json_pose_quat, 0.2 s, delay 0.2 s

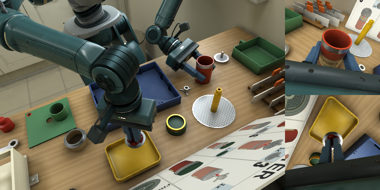R 602 -268 71, 1 1 -100, -84 -55 -1, 7. L 565 51 38, 94 14 -30, 14 -99 -1, 50. Camera 833 -381 496, -55 37 -75, 64 76 -10
{"right": {"position": [0.602, -0.268, 0.071], "rotation": [0.006, -0.879, 0.476, -0.001], "gripper": 0.007}, "left": {"position": [0.565, 0.051, 0.038], "rotation": [0.045, -0.805, -0.056, -0.588], "gripper": 0.050}}

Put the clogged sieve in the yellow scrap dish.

{"right": {"position": [0.606, -0.301, 0.063], "rotation": [0.004, -0.879, 0.477, -0.003], "gripper": 0.000}, "left": {"rotation": [0.045, -0.805, -0.056, -0.589], "gripper": 0.038}}
